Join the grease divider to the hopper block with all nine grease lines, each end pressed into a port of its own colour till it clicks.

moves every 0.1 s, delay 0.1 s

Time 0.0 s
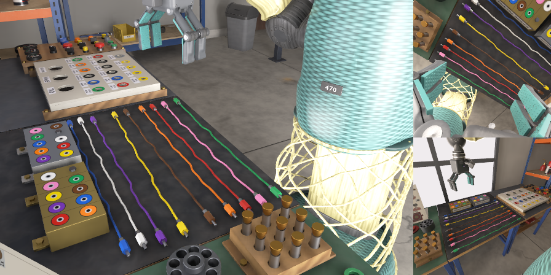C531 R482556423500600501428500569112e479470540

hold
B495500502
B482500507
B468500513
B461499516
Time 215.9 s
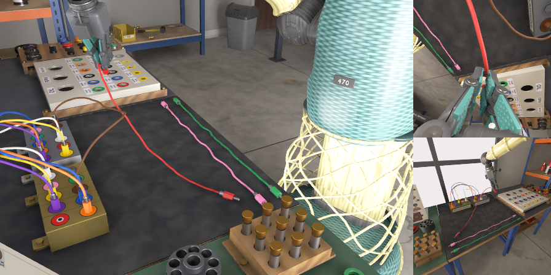C531 R431576480507594534402499522008e492469547

R485496475487512504500e493506507
R485498475487513505500e495505506
R486499475487513506500e497503504
R488499475487512507500e499501502
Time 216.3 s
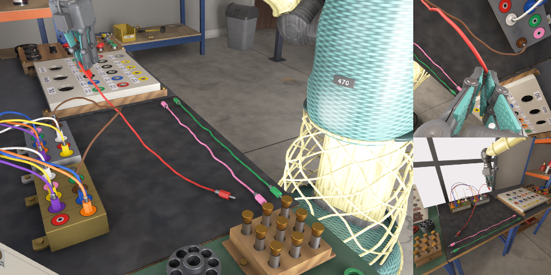C531 R423574468506599511409500542008e489471549

R489500475488512507500e501499501
R490500477488513508500e503497501
R492500479488513508500
R495500482489512509500
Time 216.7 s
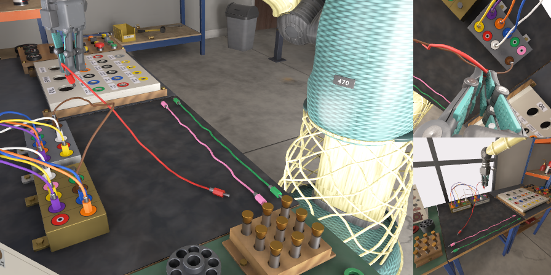C531 R418574457495600494419500559008e490470549

R496502484490513509500
R497503484490513509500
R498507485491514509500
R499513487493515509500
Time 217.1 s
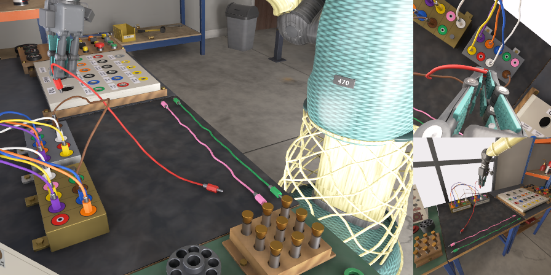C531 R416575450481596481432500573008e496465544

R500525488495515507500
R501536491497515505500
R501543495499511503500
R501543498500507501500
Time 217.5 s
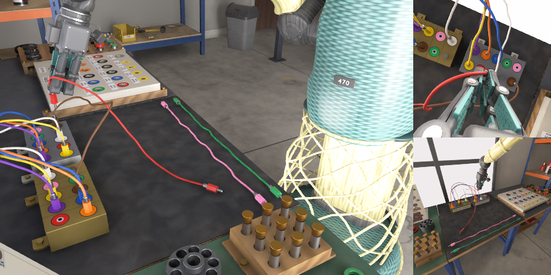C531 R416587446468593481450500586008e502464526

R501536500e492512479
R501529501500501500500
R501519500
R501512499
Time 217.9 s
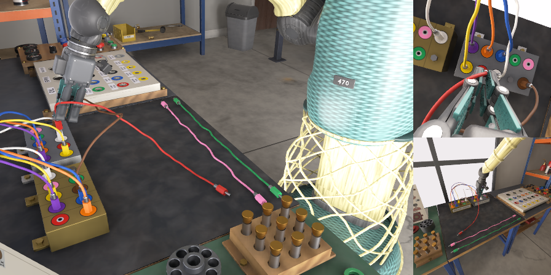C531 R416602446467593482454500589008e499468518

R501505500
hold
hold
hold
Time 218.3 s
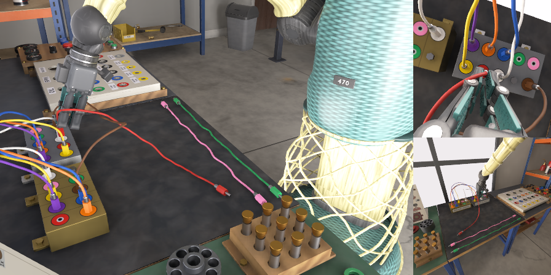C531 R416604446466593482453500588008e499469517

hold
R500504499499500499500
R500508498498500498500
R500509499
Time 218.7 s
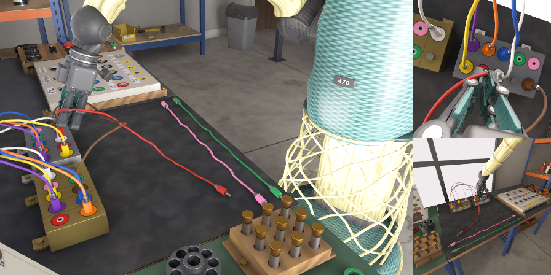C531 R416605445467593482453501589008e497470518

R500507500
R501506500
R501505500
R500503500
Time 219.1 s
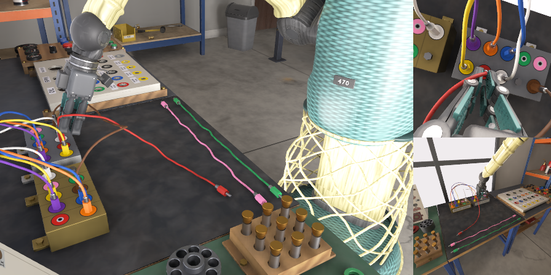C531 R416608445468593481453502588008e496471517

hold
hold
hold
R500504500
R500508500
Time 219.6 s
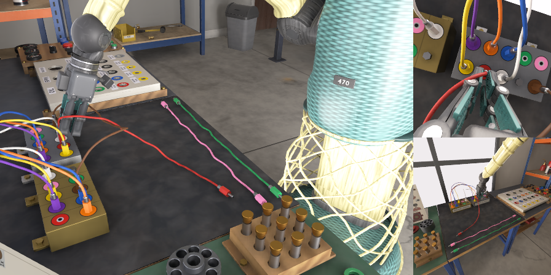C531 R416609445468593481453502588008e495471517

R500510500
R500509500
R501510500
R501510500501500498500
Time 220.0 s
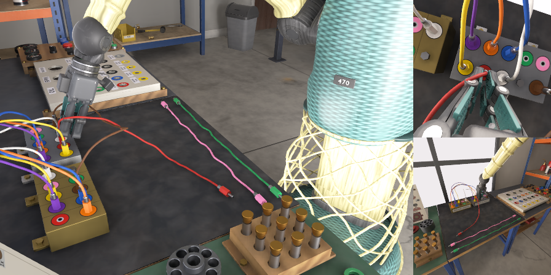C531 R416610445467592480453502588008e495472516

R500510500
R500508500
R501509500
R501510500
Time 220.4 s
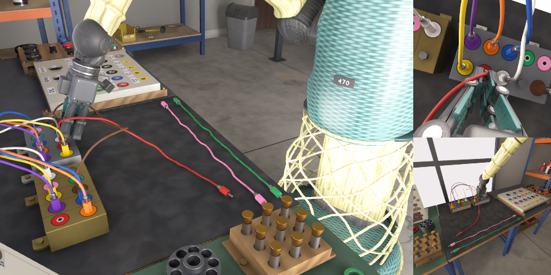C531 R416611445467592480454503589008e495472515

R501512500
hold
R500514500
hold
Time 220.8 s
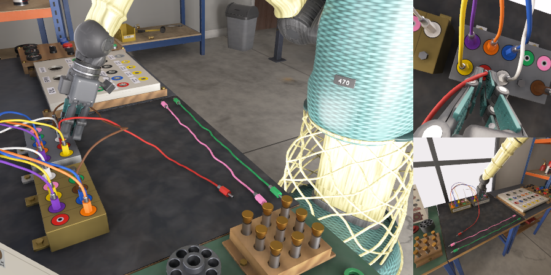C531 R416612445466592480454502589008e496472514

hold
R501512499
hold
hold
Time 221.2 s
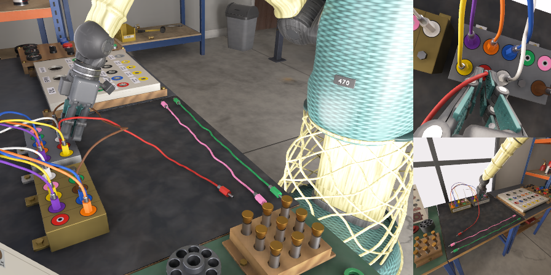C531 R416612445466592480454502589008e496472514

R501507499
R501502499
R501499499
R501498499
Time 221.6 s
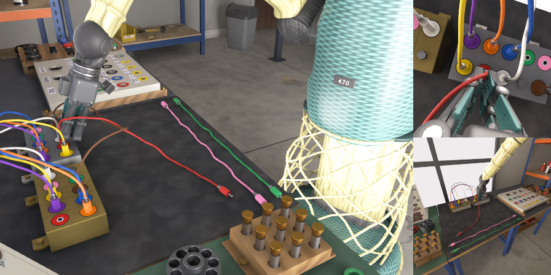C531 R416612445467593481454502589008e495472514

R501498499
hold
hold
R501499500500500500500
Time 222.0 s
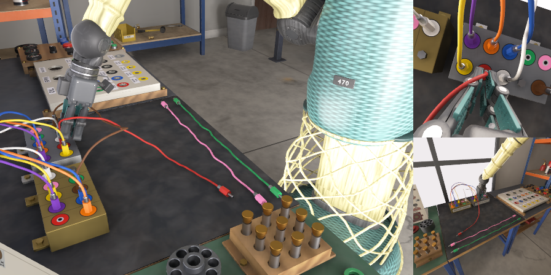C531 R416612445469593481454502589008e495473515

hold
hold
hold
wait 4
R500499500500500500527
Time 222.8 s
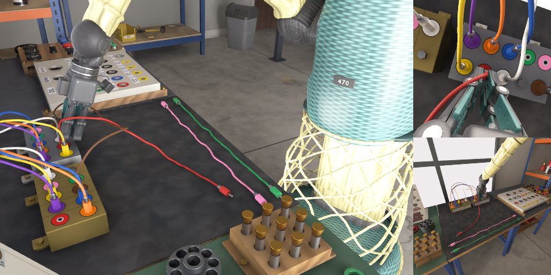C531 R416612445469593481454502589008e495473515

hold
hold
R501500500
R501498500
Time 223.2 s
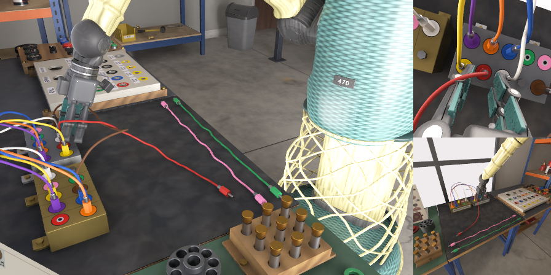C531 R416612446469593481454502589035e495473516

R503489501
R506479501
R509468503
R510459504
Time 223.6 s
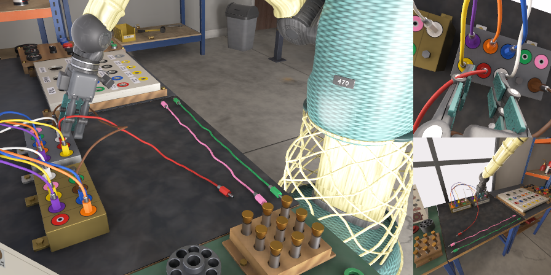C531 R417606446469593481454502589035e498468519

R511452504500502500500
R513448503500505500500
R516449498501508499500e530478509
R519455494502512497500
